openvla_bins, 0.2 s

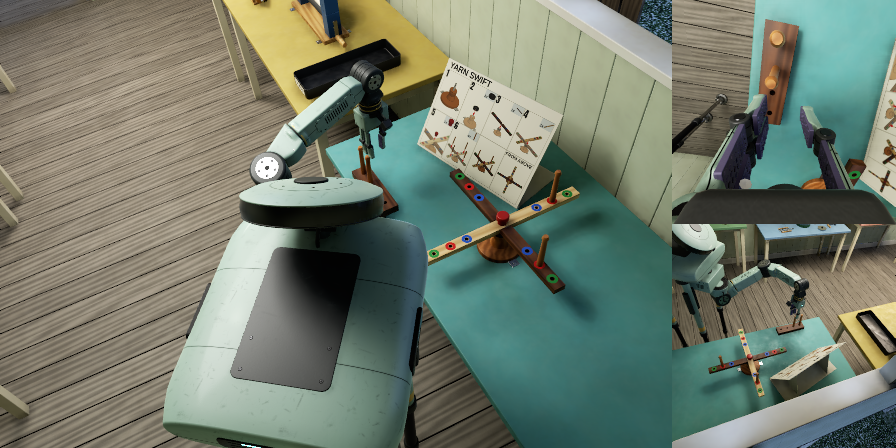R 116 -229 1675, 14 64 75, 82 -50 27, 36. Base. Camera 1317, -14 -64 -75

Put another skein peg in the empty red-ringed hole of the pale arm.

115 130 140 128 128 128 76 128 128 128
